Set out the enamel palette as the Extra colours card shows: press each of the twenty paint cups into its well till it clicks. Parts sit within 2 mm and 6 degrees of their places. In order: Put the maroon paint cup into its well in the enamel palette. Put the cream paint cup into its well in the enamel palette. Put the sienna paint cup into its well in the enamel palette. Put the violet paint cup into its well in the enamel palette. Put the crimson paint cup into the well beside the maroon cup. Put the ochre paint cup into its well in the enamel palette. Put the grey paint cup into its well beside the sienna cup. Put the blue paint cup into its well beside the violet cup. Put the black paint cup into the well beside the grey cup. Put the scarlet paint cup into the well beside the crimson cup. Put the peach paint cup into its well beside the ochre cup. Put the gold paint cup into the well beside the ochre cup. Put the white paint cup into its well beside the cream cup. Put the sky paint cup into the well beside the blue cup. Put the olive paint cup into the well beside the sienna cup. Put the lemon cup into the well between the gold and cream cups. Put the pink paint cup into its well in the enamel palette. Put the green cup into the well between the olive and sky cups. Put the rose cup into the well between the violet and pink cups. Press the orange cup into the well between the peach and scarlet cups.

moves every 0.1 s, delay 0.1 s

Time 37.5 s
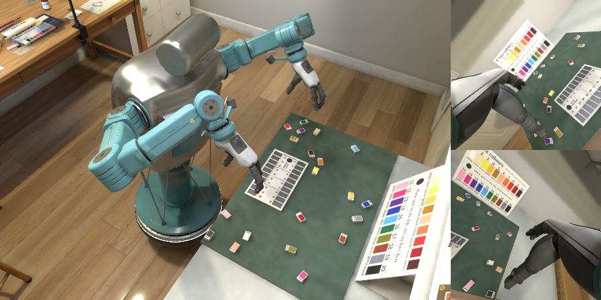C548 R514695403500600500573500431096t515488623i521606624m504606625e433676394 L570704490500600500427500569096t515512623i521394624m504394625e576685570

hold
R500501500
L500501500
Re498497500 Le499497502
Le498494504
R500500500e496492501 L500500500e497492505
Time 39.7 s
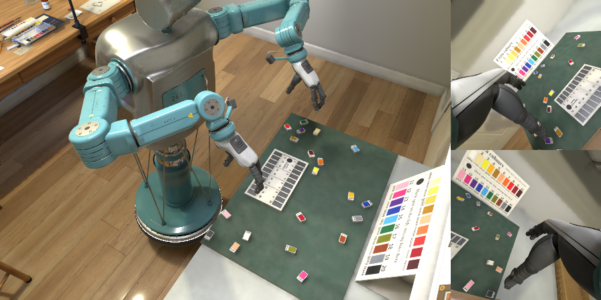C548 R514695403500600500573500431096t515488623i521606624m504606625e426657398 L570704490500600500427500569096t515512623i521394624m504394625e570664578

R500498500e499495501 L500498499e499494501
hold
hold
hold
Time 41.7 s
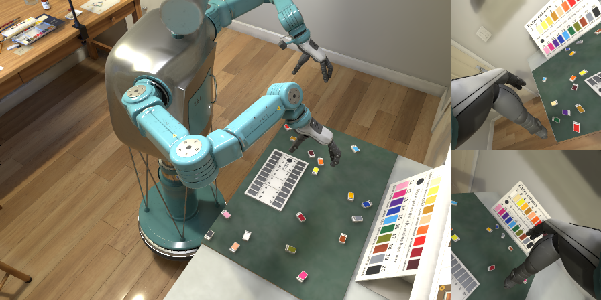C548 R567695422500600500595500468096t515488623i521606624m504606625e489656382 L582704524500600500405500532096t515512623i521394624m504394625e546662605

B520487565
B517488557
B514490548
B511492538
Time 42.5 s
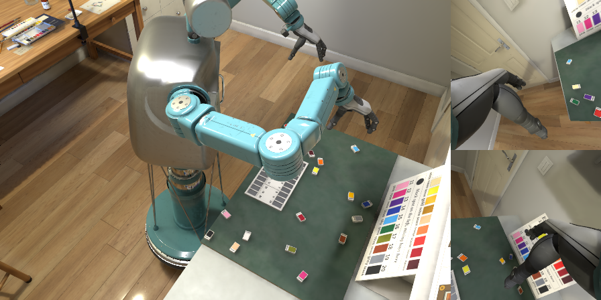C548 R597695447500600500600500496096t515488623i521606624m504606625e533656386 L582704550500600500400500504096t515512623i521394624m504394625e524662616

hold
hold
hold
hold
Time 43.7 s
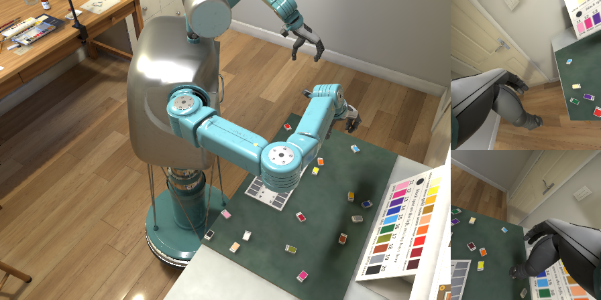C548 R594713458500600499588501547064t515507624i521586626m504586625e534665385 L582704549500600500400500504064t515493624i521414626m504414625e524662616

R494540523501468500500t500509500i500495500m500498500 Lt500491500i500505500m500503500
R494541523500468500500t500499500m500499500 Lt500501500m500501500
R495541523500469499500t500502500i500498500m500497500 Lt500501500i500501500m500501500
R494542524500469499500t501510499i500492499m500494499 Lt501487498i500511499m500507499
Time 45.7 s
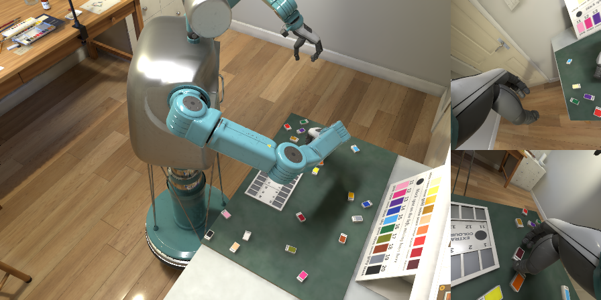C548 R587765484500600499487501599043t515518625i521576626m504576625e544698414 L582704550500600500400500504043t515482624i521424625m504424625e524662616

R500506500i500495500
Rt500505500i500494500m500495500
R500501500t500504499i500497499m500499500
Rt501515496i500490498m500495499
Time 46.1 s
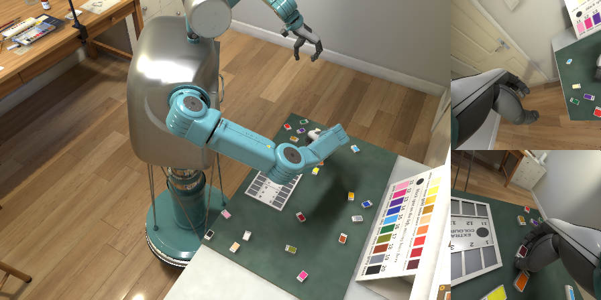C548 R587768484500600499487501599031t515525625i521570626m504570625e544699415 L582704549500600500400500504043t515482624i521424625m504424625e524662616

Rt502524493i500486496m500493498
Rt502522493m500492497
R500499500i499486496
R500495500t502518495i499487497m500493498
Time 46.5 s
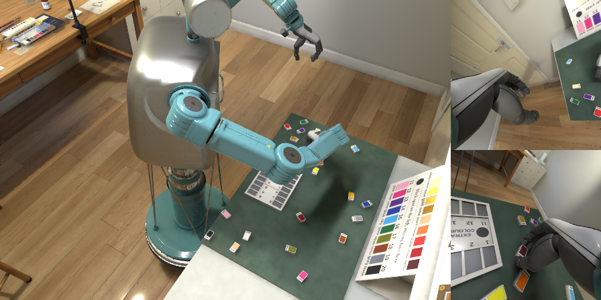C548 R587768484500600499487501599027t515528624i521569625m504570625e544699415 L582704549500600500400500504043t515482624i521424625m504424625e524662616

R500491500t502516495i499488497
R500486500t501515496i500489497m500494498
R500484500t501513497i500491498m500495499
R500486500t501511497i500492498m501496499
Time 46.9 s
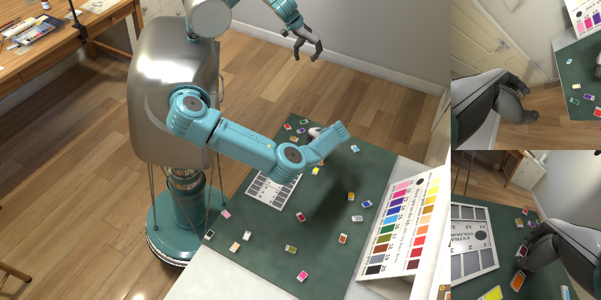C548 R587764484500600499487501599027t515527624i521569625m504569625e544698414 L582704549500600500400500504043t515482624i521424625m504424625e524662616

R500491500t501510498i500493499
R500495500t501509498i500494499m500497499
Rt500508498
R500500500i500495499
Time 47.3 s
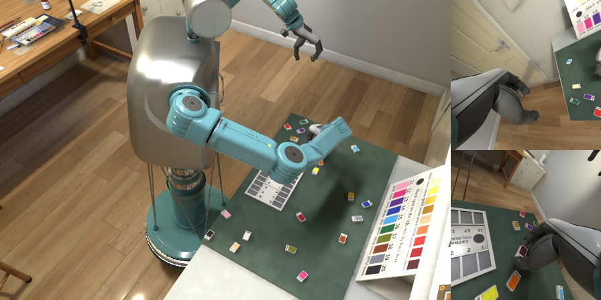C548 R587760484500600499487501599028t515526624i521569625m504569625e545696413 L582704549500600500400500504043t515482624i521424625m504424625e524662616

Rt500507499
Ri500496499m500498499
R498499497500503500500 L501502498500499500500
R495497492500509500500 L503506495500496500500
R490495482500519500500t501506498e490490465 L505513490500492500500
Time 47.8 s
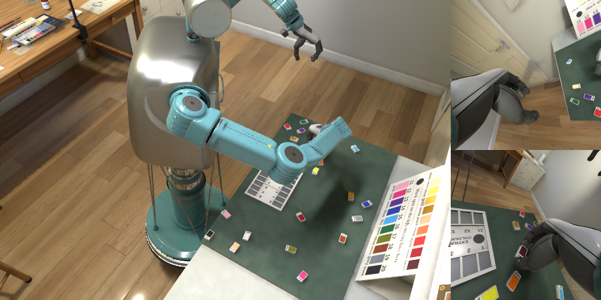C548 R587760484500600499488501599028t515526625i521569625m504570625e544696412 L582704549500600500400500504043t515482624i521424625m504424625e524662616

R483495473500529500500i499497499e483484451 L508521484500487500500
R478495467501536500500t501505499e476485447 L510527480500484500500
R476496467501538501500t501508498i499495499e468499451 L511530479500483500500
R476497468501538501500t501513497i500491498m501496499e461516459 L511531479500483500500
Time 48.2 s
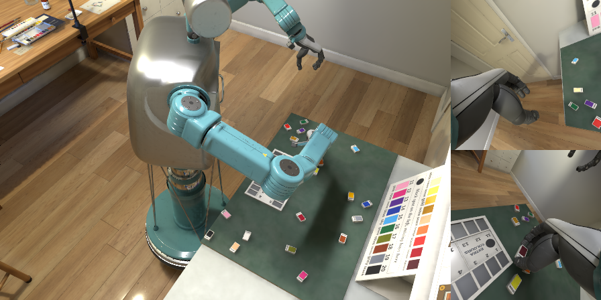C548 R581758474500600499526501597028t515526624i521569625m504570625e537691394 L585712543500600500401500487043t515482624i521424625m504424625e533663609

R476499465500541501500t501519495i500488497m501494498e456526465 L511534478500483500500
R475500460500545500500t501518495 L512537476500481500500
R474501458500548500500t501517495 L513540475501480500500
R474501458500548500500t501515496i499490497 L514540474501479499500
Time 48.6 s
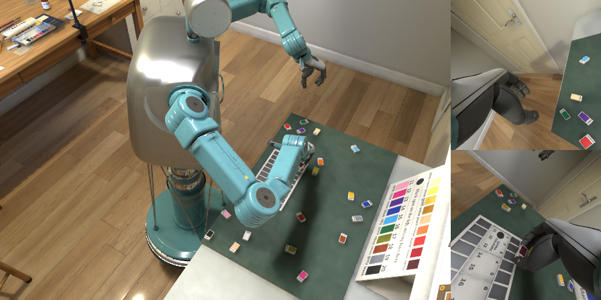C548 R570757459499600500576501566027t515527624i521569625m505569625e520698378 L589727534499600499408499462043t515482624i521424625m504424625e545669595

R473503458500548500500t501514497i499490498 L513541474500479499500e519525454
R473505458499548500500i500491498m500495499 L513543474500480499500e514526453
R473508459499548500500t501513497 L513543475500480500500e510528452
R474509460499546500500t501512497i500492498m500496499 L512542476500481500500e505529452
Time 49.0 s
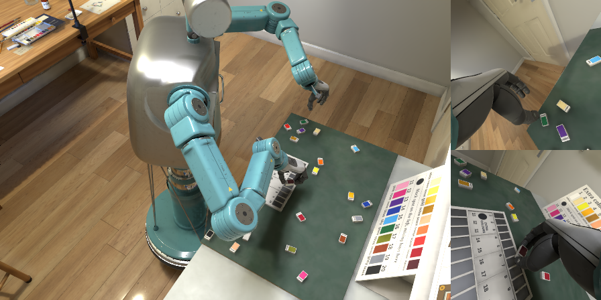C548 R558758441500600501600500502027t515527624i521569625m505569625e506702372 L595744523500600500423500436043t515482624i521424625m504424625e554680575

R479510468499537501500t501509498i500494499m500497499 L510535481500485499500e501524461
R486509479499525501500t501507498i499495499 L507524487500490499500
R492506490499513501500t501506498i500496499m500498499 L503513494500495499500
R497503497t501505499i500496499
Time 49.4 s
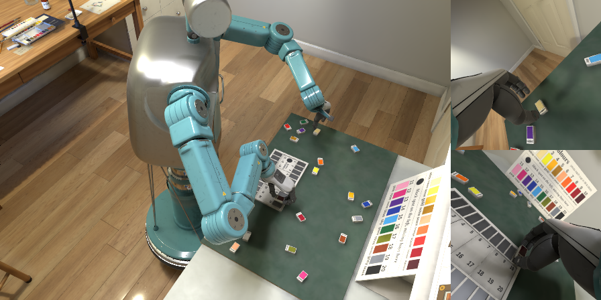C548 R549762428500600501587500451028t515526624i521569625m505570625e501706372 L599759515499600500440500420043t515482624i521424625m504424625e554690558

Rt501507498
R500501500499500500500t501512497i499493498m500496499 L500500500
Rt501517496i499490498m500495499
Rt501517495i499489497m500494498
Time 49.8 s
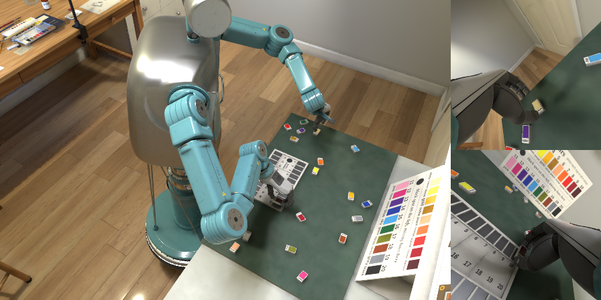C548 R548762427500600500585500447028t516526624i521569625m505569625e501707372 L599760514500600500441500419043t515482624i521424625m504424625e554691557

R500501500t501518495 L501502500
R500505499500502500500t501515496 L502507499499499500500
R500508499500503500500i500490497 L502512499
R500509499t501514497i500490498m500495499 L500514499
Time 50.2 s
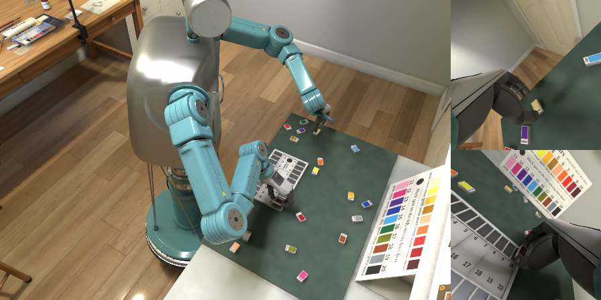C548 R548763427500600500584500446027t515527624i521569625m504569625e501707373 L600761514500600500441500419043t515482624i521424625m504424625e554692556

R500507499t501509498i500494499m500497499 L500513500
R500505500t500502500i500499500m500499500 L500510500
Rt500499500i500501500m500501500 L500507500t500497500i500503500m500503500
Ri500502500m500502500 L500505500t500496500i500504500m500504500
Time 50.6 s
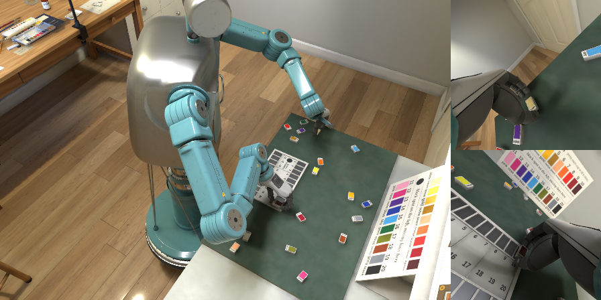C548 R548766427500600500583500445028t515526624i521569625m504569625e500708373 L600766514500600499442500419043t515482624i521424625m504424625e553695555

R500502500t500499500i500502500m500503500 L500503500t500496500i500504500m500504500
Rt500498500i500503500m500503500 Lt500496500i500504500m500504500
R500498500t500497500m500503500 Li500504500m500504500
R500490500m500501500 Lt500497500i500504500m500504500
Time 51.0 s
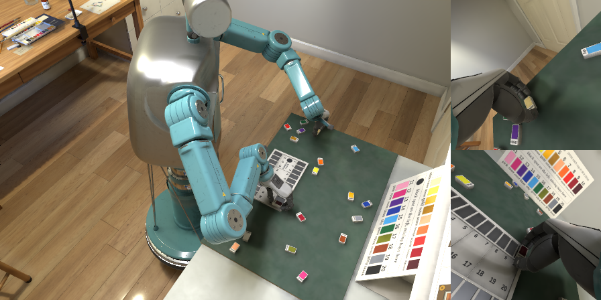C548 R548766427500600500583500445033t515524624i521571625m504572625e500709373 L600768514500600499442500419035t515478624i521429625m504428625e553695555

R500485500t500505500i500496500m500496500 Lt500499500i500500501m500500501
R501490500i500490500m500490500 Lt501488497i500507498m500503499
Ri500490500m500489500 Lt502474492i499516495m500508497
R501501500t500505500i500495500m500496500 Lt504466487i499523492m500512496
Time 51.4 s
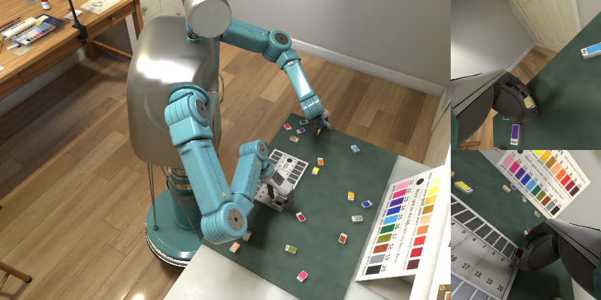C548 R549762427500600500583500445028t515526624i521569625m504569625e501707373 L600768514500600499442500419030t515476624i521431625m504431625e553695555

R501502501t500504500i500497500m500497500 Lt503470489i499520493m500510496
R500502501t500505499i500496499 L500498500t503471490m500510497
R500503500t500499500i500499500m500500501 L500495500t503474491i500518494
R500507500t500506499i500496499m500499500 L500492500t502478494i500515496m501508498
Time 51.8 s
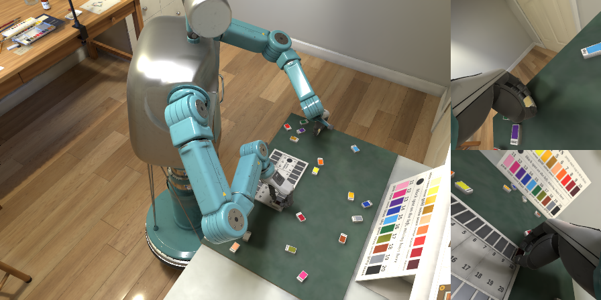C548 R549763427500600500583500445018t515530625i521563625m504564625e501708373 L600768514500600499442500419026t515473623i520432625m504432625e553695555

R499511500t501516495i500491497m500495498 L500490500t502483495i500512497m501506498
R498515500t502524491i499485494m500494497e501502501 L501490500t501487497i500509498m500504499
R498517500t499496501i500504501m500501502e500503502 L501490500t501491498i500507499m500503499
Re499504502 L501491500t500494499i500505499m500502499
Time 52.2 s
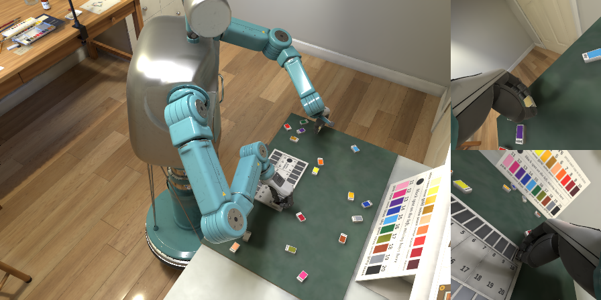C548 R550764427502600499583498445000t516543621i521554623m504559621e501708373 L600764514500600499442500419027t515474624i521432625m504432625e553694556

R495507501t500479505i501512503m500511506 L500492499
R495490501t499477505i501513503m500514507 L501495499i500504499
R496477500t499477504i500508501m499515507 L501496499t501492499i500505499e501494500
R500479500t499489501i500502500 Lt501489498i500506499
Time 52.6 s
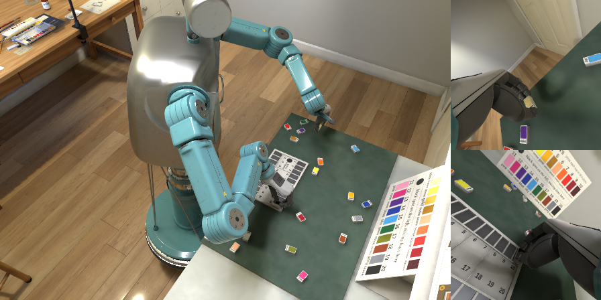C548 R549763427500600499584500445018t516531624i521565625m504563624e502708373 L600761514500600499442500419028t515475624i521432625m504432625e554692557

Rt500502499m500499499 Lm500503499
R500499500t500506499m500496498
Rm500495498 Lt501492498
Ri500498500m500496499 Lt501494499i500505499m500502500
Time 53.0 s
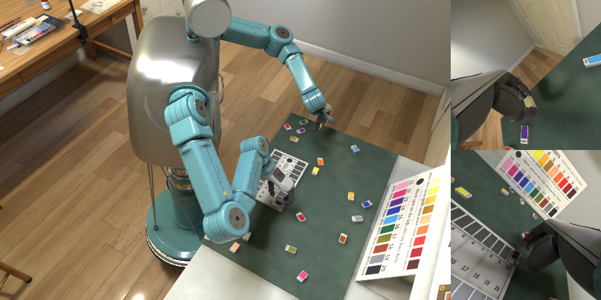C548 R549758427500600500584500445029t515524625i521567625m504569626e502706372 L600760514500600499442500419028t515474624i521432626m504431625e554691556

R500504500500499500500t500505500i500495500m500494499 Li500504499
R500509500500498500500
R500511500t500504500 Lt500495499i499503499
R500510500500499500500t500505499i500496499
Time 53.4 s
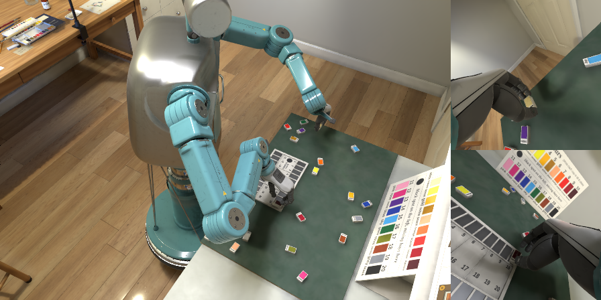C548 R549760427500600500584500446019t515529624i521563626m504563625e502706372 L600760514500600499442500419028t515475624i521432626m504431625e554691556

R500507500t500499500i500499500 Lt500496499
R500504500t500503499i500497499m500499500 Lt500495499
R500506500t501510497i499493498m500496499 Lt501494498i500504499
R500511500t502517494i499489496m501494498 Lt501491498i500505499
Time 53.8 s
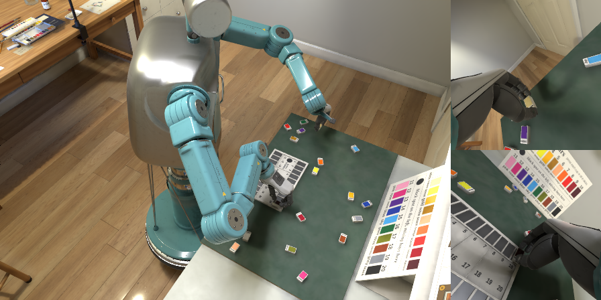C548 R549763427500600500585500447015t515531624i521560625m504562625e501707372 L600760514500600499442500419029t515475624i521432625m504431625e554691556

R499514500t500498501i500503501m500501501 Lt501490498i500506499m500503499
R497518501m500504503 Lt501487497i500508498m500504499
R497516501i501508503 Lt501486497i500509498
R497515501t499486504i501511503m500508504 Li500510498m500506499
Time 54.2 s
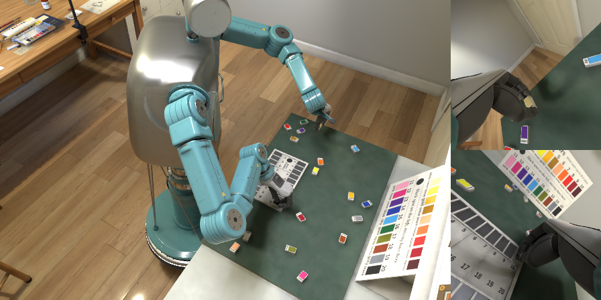C548 R549765427501600499585499447000t516542621i520554623m504557623e500708373 L600760514500600499442500419028t515474624i521432625m504431625e554691556

R498500501t499480504i501517503m500513504 Lt501488497i500509498m500505498
R498480501t499477505i501519503m500515504e507492497 Lt500489497i500508498
R500475500t499479503i501516502m500514503e507489497 Lt500492499i500506499m500503499
R499484500t500497500i500501500m500501500 Lt500493499i500505499
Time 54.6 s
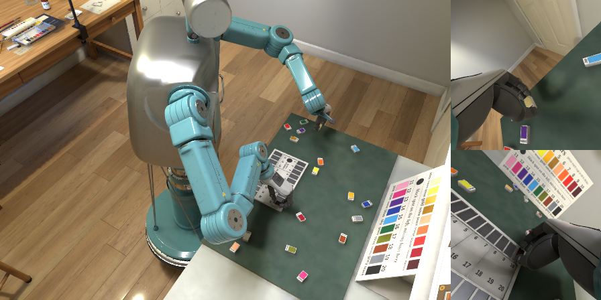C548 R549762427500600500585500447026t515527625i521568626m504567626e501707372 L600760514500600499442500419027t515474624i521432625m504432625e554691556

Rt500505499i500495500m500496499 Lm500502500
Rt500508499 Lt501494499i499503499
Rm500497499 Lt500496499i499502499m500502499
R502499499500499500500t500497499i500503499m500504499 L499500499500501500500t500497499m500501499
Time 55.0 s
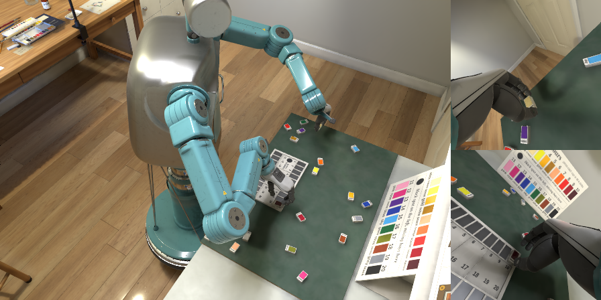C548 R549758427500600500585500447028t515525625i522568626m504568626e502705372 L600760514500600499442500419028t515475624i521432626m504432626e554691556

R506497496500495500500t500491500i500509500m500509500 L497498495501505501500i500502500
R512495492500488500500i500509500 L494496488501511501500t501495499i500503500
R522495485500479501500 L489495478500520500500t501490498i500506499m500503499
R530496480500471501500m500502500 L484496471500526500500t501486497i500509498m500505499
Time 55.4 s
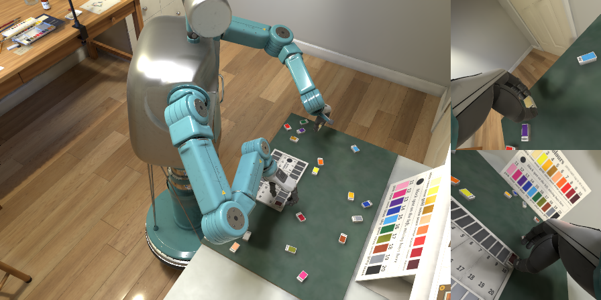C548 R551757426500600500589500454040t515520624i522574626m504575626e501702370 L598759511499600500435500424029t515476624i521432626m504431625e554690556

R535496477501467500500 L482497466500530500500
R536497476501466500500 L481498465500532500500t501488497i500508498e502493497
R536498475501465500500 L481500465499532500500t501490498i500507498m500504499e502492497
R535500476501466499500 L481501466499530501500t500492498i500505498m500503499e502494496
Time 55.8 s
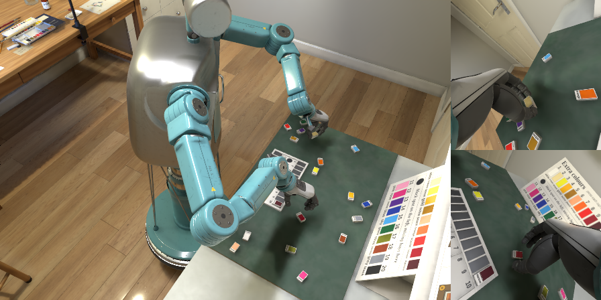C548 R563756418498600499600502491044t515517624i522576626m504576626e494689363 L592758500500600501413500451027t515474624i521432626m504432625e555688556

R533500478501469499500 L483502469499528501500t500493499i500504499e501497496
R531501480501472499500 L485502472500526500500t500494499m500502499e501498496
R530501481500473499500e519500506 L485502473500524500500t501492498i500505499m500503499e500498495
R528503481500474499500 L485503473499524500500e500499494
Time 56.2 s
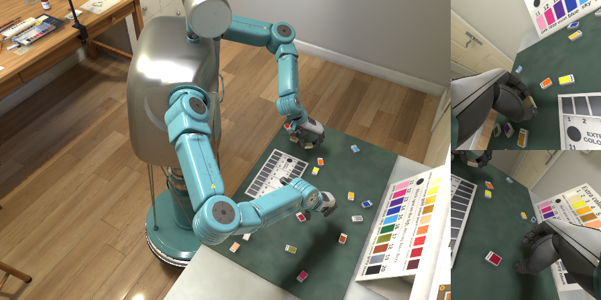C548 R578756407499600500591501541044t515517624i522577626m504576626e497686363 L584758485500600501400500497028t515475624i521432625m504432625e555686554

R529503481500473499500 L485504473499524501500e500498494
R529506481500472500500 L485505472499525500500i499506499e500499492
R530507481500471500500 L485506472499526500500t501488497i499508498m500504499
R524507485500476499500 L488506477500521500500t501487497
